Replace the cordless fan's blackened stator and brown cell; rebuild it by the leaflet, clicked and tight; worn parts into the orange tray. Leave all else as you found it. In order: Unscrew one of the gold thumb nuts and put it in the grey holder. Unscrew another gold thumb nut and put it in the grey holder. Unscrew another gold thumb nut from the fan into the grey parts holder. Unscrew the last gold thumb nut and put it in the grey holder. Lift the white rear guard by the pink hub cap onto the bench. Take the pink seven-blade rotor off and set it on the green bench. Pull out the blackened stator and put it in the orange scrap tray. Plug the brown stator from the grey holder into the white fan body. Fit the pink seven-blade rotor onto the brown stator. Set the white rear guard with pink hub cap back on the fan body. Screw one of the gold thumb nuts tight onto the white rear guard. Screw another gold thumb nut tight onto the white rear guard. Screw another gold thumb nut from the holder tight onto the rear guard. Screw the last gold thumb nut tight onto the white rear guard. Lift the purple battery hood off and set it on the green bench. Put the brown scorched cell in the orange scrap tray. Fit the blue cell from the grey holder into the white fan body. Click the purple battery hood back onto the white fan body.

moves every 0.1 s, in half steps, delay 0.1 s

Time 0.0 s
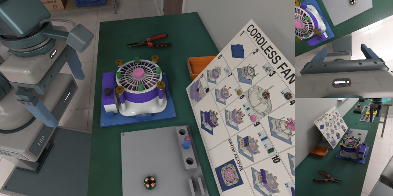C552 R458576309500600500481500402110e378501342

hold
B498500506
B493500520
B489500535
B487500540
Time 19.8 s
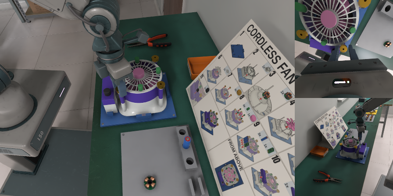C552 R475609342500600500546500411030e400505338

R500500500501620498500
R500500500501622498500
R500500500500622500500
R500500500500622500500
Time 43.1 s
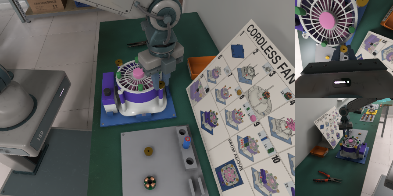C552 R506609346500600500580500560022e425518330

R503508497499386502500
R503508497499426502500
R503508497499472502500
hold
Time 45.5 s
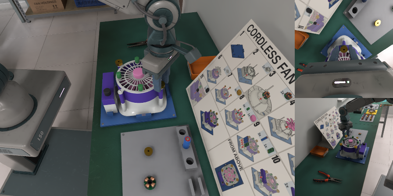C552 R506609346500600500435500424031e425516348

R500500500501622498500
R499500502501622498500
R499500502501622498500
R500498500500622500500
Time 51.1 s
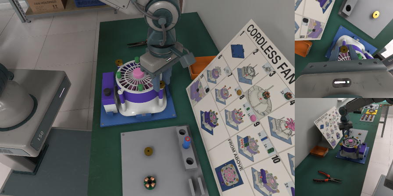C552 R506609346500600500420500440031e425516349

R500500500501622498500
R500500500501622498500
R500500500501622498500
R500500500500612500500
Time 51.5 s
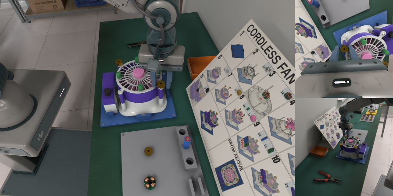C552 R506609346500600500403500526031e425517355

R498500499500572500500
R501500498500520500469
R500500500500454500500
R500500500500404500500
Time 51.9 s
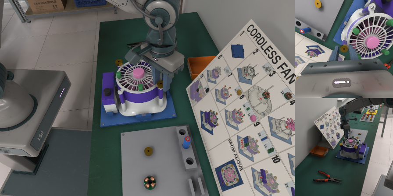C552 R506609346500600500429500571026e425517358

R501500498500382500500
R501500498500378500500
R501500496499376502500
R503500497499376502500
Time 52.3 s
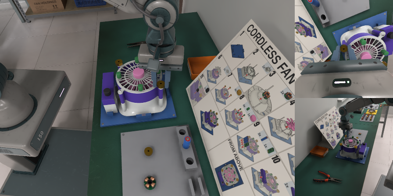C552 R506609346500600500400500502023e425516353

R503502497499376502500
R503502497500376500500
R503502497498376499500
R503502497498376499500
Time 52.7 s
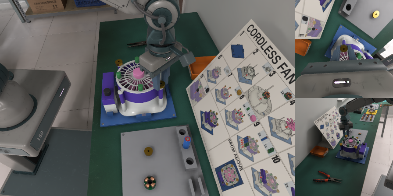C552 R506609346499600501436500423023e425516348

R503502497500376500500
R503502497499378502500
R503502497499378502500
R503504497500376500500
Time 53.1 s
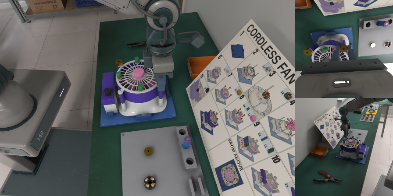C552 R506609346499600500520500402023e425516343

R503504499500376500500
R503504499500376500500
R503504499500376500500
R503504499499376502500
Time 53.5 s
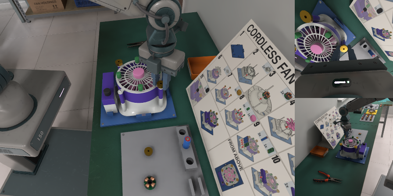C552 R506609346500600500589500454023e425516338

R503506499499376502500
R503506499499376502500
R503506499499376502500
R501506498501378503500e507512462
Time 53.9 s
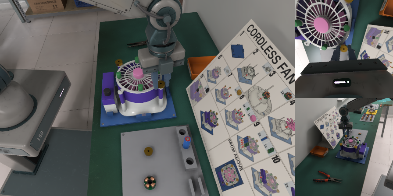C552 R506609346500600500591500541023e425517332

R501506498501378503500
R501506498499384502500
R501506498499424502500
hold
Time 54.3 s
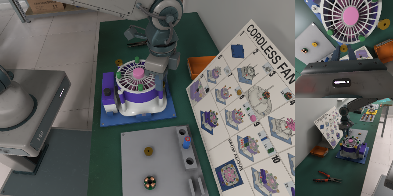C552 R506608346500600500528500596023e426519325

hold
hold
R501506498498548499510
R501506498498598499507
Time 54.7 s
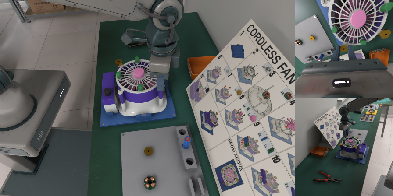C552 R506608346500600500516500599023e426520324

R501506498498620499500
R500498500499622497500
R500496500499622497500
R500498500501622498500
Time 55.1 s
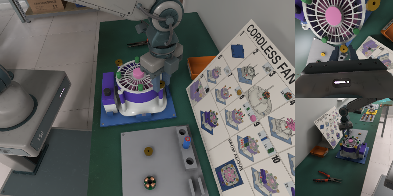C552 R506609346500600500581500558030e426518330

R500500500501622498500
R498498499500622500500
R500500500500620500500
R502500501499620497500
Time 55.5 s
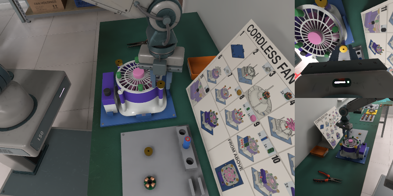C552 R506609346500600500596500473030e425517336

R500498500499622497500
R500498500501622498500
R500500500500622500500
R500500500500622500500
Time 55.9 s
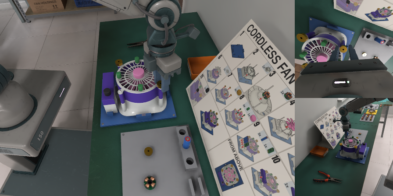C552 R506609346500600500540500408030e425516341

R499500502501622498500
R500498500501622498500
R500498500501620498500
R500500500500620500500
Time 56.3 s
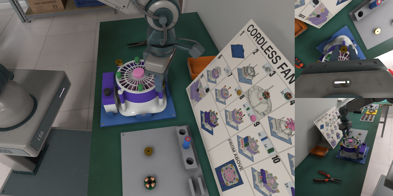C552 R506609346500600500453500412030e425516346

R500500500500622500500
R500500500501622498500
R500498500501622498500
R500498500501622498500
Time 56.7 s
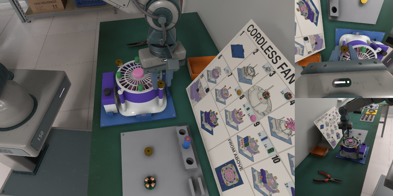C552 R506609346500600500402500481030e425516352

R500500500500622500500
R499500502500612500500
R500500500500572500500
R500500500500520500469
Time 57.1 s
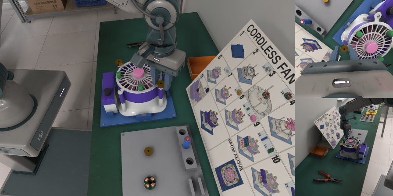C552 R506609346500600500422500563030e425517357

R500500500500454500500
R500498500500404500500
R501498496500382500500
R501498496500378500500
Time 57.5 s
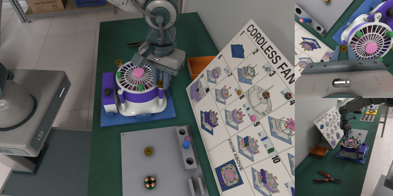C552 R506609346499600500410499544023e425517356

R501498496500376500500
R501498496500376500500
R503498497500376500500
R503498497498376499500
